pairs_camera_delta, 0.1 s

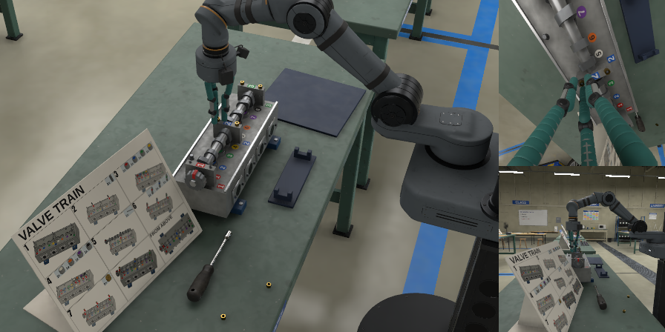R -82 -131 1889, 0 75 66, 100 6 -7, 17. Base. Camera 1320, 1 -75 -66

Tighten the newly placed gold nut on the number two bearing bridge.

rotation rx=+0.1 ry=-16.2 rz=-14.2
